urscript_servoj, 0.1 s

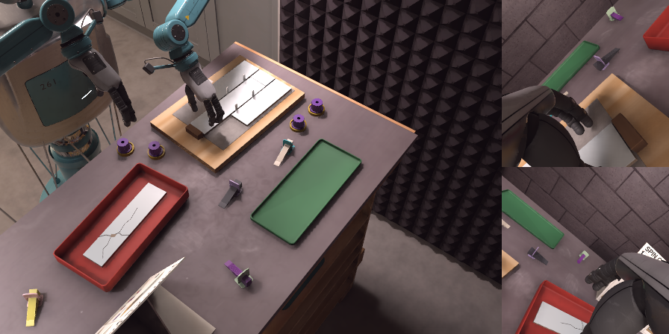R joints 129 18 -80 96 -98 98 -103, 509 -27 250, 0 0 -100, 100 0 0, 96, tips 15 -12 123, 21 106 124, 4 106 125. L joints 126 50 -112 123 64 -71 82, 525 198 62, 1 0 -100, -100 -6 -1, 55, tips 16 -11 124, 24 -81 126, 7 -81 125. Torso joints 224. Base. Camera 1367 -391 1130, -46 41 -79, 69 72 -3
servoj([2.2540, 0.3079, -1.3961, 1.6723, -1.7160, 1.7084, -1.8008]) # right
rq_move(0) # right
set_thumb([0.015, -0.012, 0.123]) # right
set_index([0.021, 0.106, 0.124]) # right
set_middle([0.004, 0.106, 0.125]) # right
servoj([2.1982, 0.8683, -1.9474, 2.1409, 1.1173, -1.2394, 1.4363]) # left
rq_move(108) # left
set_thumb([0.016, -0.011, 0.124]) # left
set_index([0.024, -0.081, 0.126]) # left
set_middle([0.007, -0.081, 0.125]) # left
set_torso([0.224])
set_base([0.000, 0.000, 0.0000])

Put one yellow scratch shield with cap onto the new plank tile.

servoj([2.2528, 0.3094, -1.3965, 1.6728, -1.7166, 1.7074, -1.8016]) # right
servoj([2.2225, 0.8039, -1.8922, 2.1380, 1.1804, -1.2608, 1.4144]) # left
rq_move(111) # left
